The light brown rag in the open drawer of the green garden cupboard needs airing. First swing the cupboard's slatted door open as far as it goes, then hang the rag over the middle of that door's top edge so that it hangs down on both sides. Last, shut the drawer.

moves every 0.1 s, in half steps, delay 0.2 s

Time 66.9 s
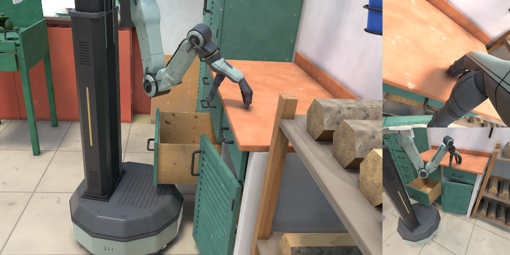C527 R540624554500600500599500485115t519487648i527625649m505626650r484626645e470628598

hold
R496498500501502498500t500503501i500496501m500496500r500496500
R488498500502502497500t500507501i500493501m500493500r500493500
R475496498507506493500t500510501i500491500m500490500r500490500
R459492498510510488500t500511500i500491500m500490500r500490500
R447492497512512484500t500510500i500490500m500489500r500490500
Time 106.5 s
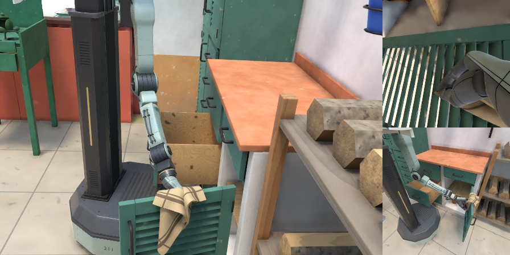C527 R496721491476572435594502467000t519552647i530565651m505566650r484563645e457630604

R499496509504500498500t500489501i499508500m500509501r500515500
R497494517507502497500t500498500i500501499m500503500r500514500
R488492537511504493500m500499500r500511501
R484490556516506489500t500502500i500499500m500499500
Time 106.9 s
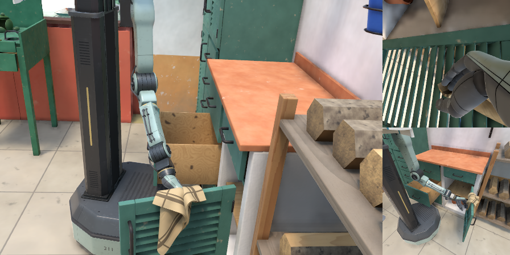C527 R496721493477574437594501467033t519529649i527582650m505582650r484581644e456631606

R480486565519506488500r500496501
R477486566519506488500r499493500
R479490560517508492500
R478494553518508495500r500497500
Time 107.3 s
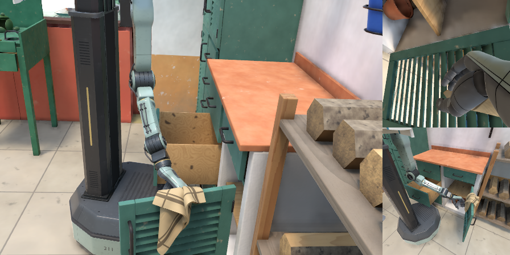C527 R492718506480583448593499463030t520531649i527581650m505581650r484586645e453632616

R472494558520510494500
R464492567523512493500
R458492578528514494500
R454494580530516493500
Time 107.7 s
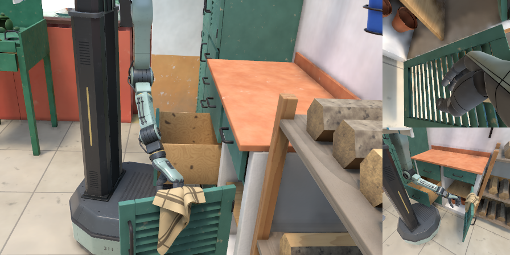C527 R487717520482591462590499457030t520532649i527581650m505581650r484581645e450631627

R452496583532518494500
R450496582531518496500
R451496580530520498500
R453496582532520499500
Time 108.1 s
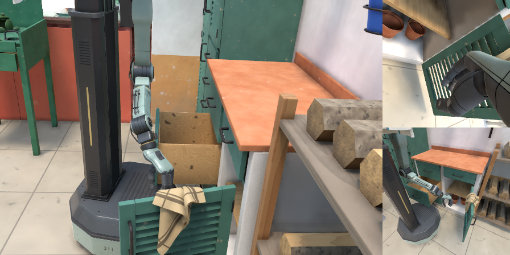C527 R477716539484598485584506447030t520532649i527581650m505581650r484581645e450630639

R454494580532518499500
R455494578532518499500
R459496576531518500500
R461496572529518499500
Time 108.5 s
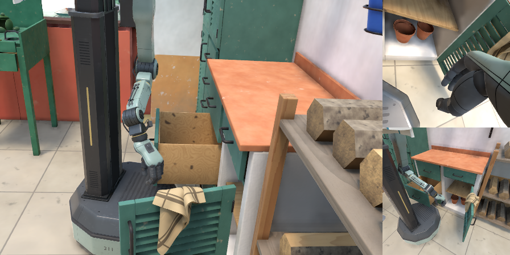C527 R467714558486599509576517438030t520532649i527581650m505581650r484581645e454627648

R462496571529518499500
R465496570531518500500
R469496563528516501500
R474496557523514501500
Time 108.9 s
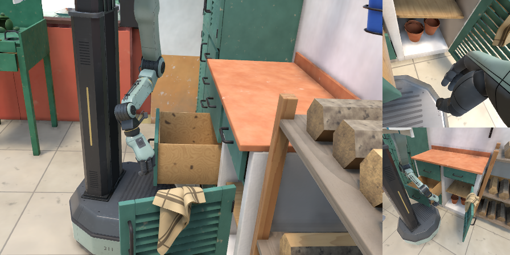C527 R458713575490594532567530432030t520532649i527581650m505581650r484581645e461625653

R475496558523514501500
R478496562526514500500
R480494565529516499500
R480494568532518499500
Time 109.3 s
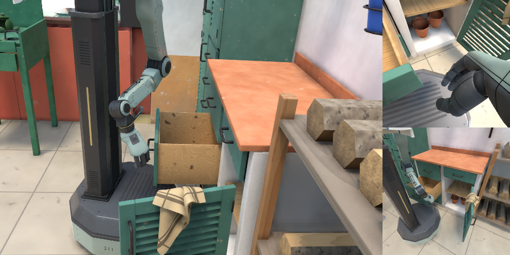C527 R453711589495587549560542431030t520532649i527581650m505581650r484581645e467624653

R489494566532518499500
R496496562531518496500
R507496552529516495500
R513498539524512496500
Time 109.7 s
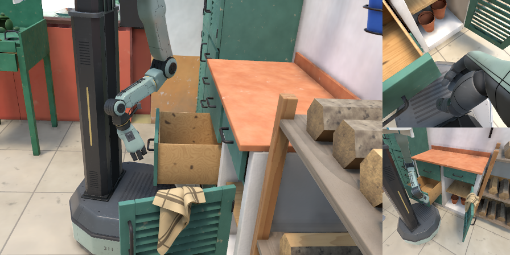C527 R451709605505574567551556435030t520532649i527581650m505581650r484581645e474624651

R514500526515508498500
R512500515509504496500
R506500506504502498500
hold
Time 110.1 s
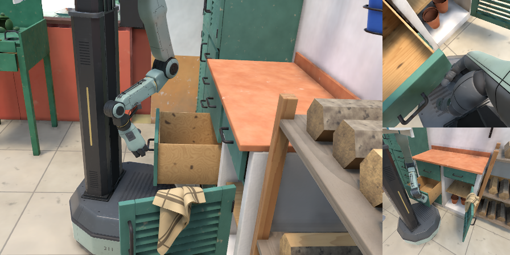C527 R454708613514563577547564439030t520532649i527581650m505581650r484581645e476624650

hold
hold
R508500503504502498500
R520502506506504494500
R542502512510506492500
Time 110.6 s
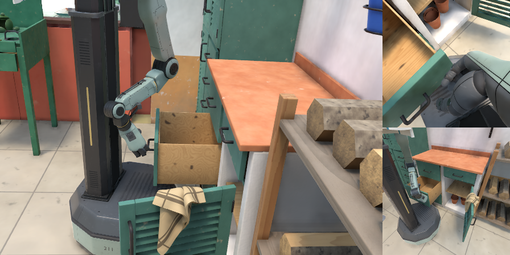C527 R454708614515562577548564440030t520532649i527581650m505581650r484581645e476624650

R563502516515510488500
R579504514515510484500
R590506515515510481500
R588506511513508482500
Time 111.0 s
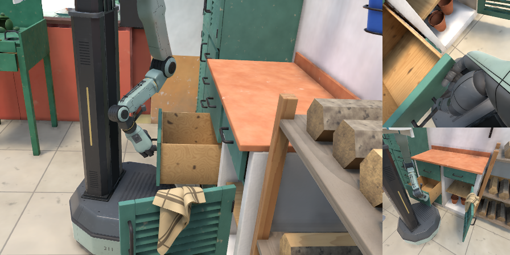C527 R465708616523553581549566443030t520532649i527580650m505581650r484581645e473624652

R581504506511506483500
R574504502508506484500
R570504502510504485500i501502500
R569502499509502486500
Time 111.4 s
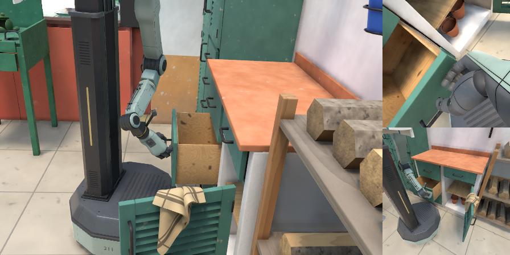C527 R484709618532541585555565447029t520532649i527580650m505581650r484581645e462624657

R569500499507502485500i501503501
R565500499506502487500i501503501
R562500499507502488500i501503501
R565500499507502488500
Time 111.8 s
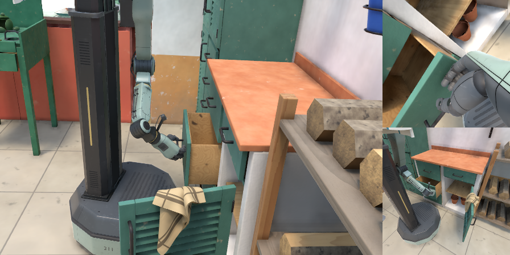C527 R499709618536532588561563452030t520532649i527580650m505581650r484581645e450625654

R567500500506502490500
R565500499505500492500
R562500499505500492500i501503500
R561498501503500492500
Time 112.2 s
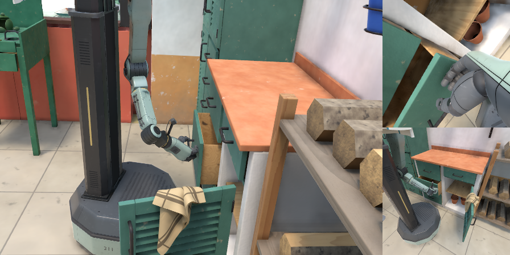C527 R513709619538524589566561456030t520532649i527580650m505581650r484581645e442628645

R559498504502500494500
R554500504503500495500
R543500503
R529500502502500497500i500502501
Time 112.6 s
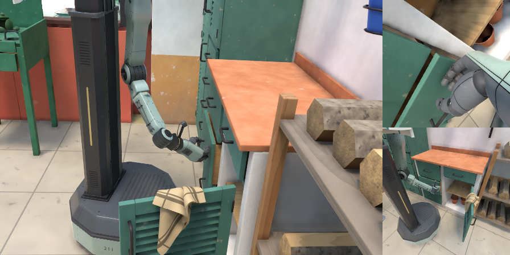C527 R526708619538519591569559459030t520532649i528581650m505581650r484581645e440630636

Ri499499500
R502498501
hold
R500500500
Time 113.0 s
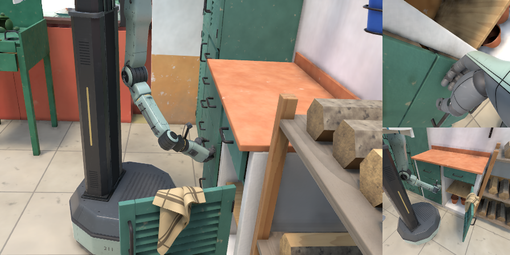C527 R531708620538517591570558460030t520532649i527580650m505581650r484581645e442630631

R498500499t500498500i500504500m500502500r500502500
R492498497t500494500i500508500m500506500r500506500
R483496494t500491500i501513500m500509500r500509500
R471490489t500489500i501513500m500510500r500510500
R460486482t500490500i500509500m500509500r500509500
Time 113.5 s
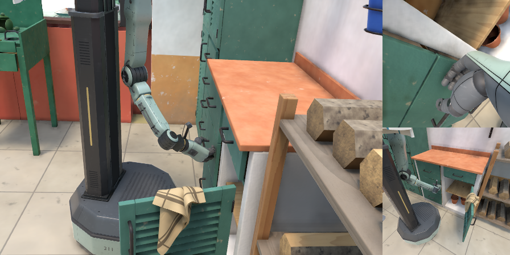C527 R531708619538517591570558459035t519529649i527583650m505583650r484584645e442630631

R448482477499498502500i500504500
R442480475t500497500
R445480479i500499500
R456484484502498501500
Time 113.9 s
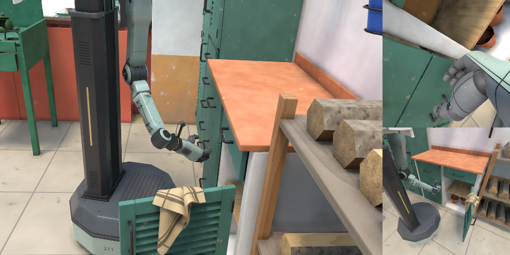C527 R522705616538518591570558459059t519517649i527596650m505595650r484595645e442630636

R470488488
R481492493
hold
R498500499
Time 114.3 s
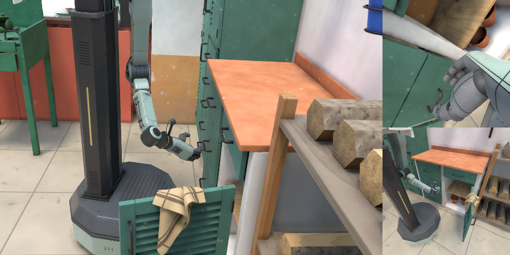C527 R513701612538518591570559459060t519516649i527595650m505595650r484596645e445629640

hold
hold
hold
hold
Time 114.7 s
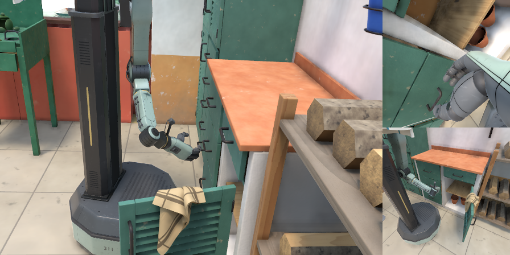C527 R511701611537518591570559460060t519516649i527595650m505595650r484596645e446629640

hold
hold
hold
hold
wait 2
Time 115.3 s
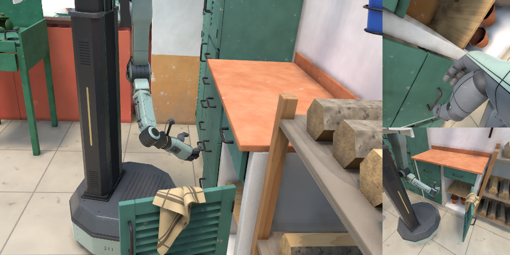C527 R511701611537518591570559460060t519516649i527595650m505595650r484596645e446629640

hold
hold
hold
hold
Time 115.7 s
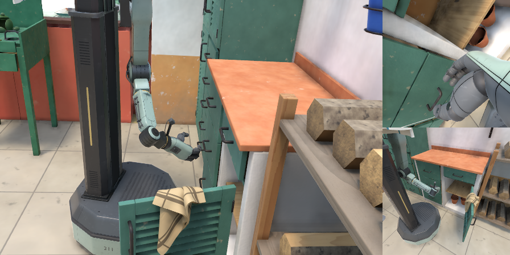C527 R511701611537518591570559460060t519516649i527595650m505595650r484596645e446629640

hold
hold
hold
hold
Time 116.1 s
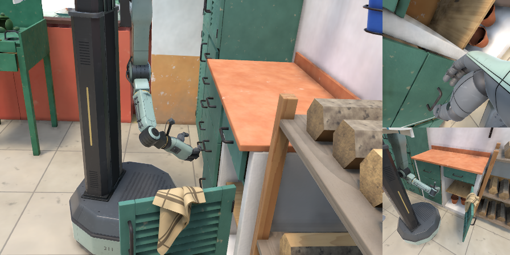C527 R511701611537518591570559460060t519516649i527595650m505595650r484596645e446629640

done
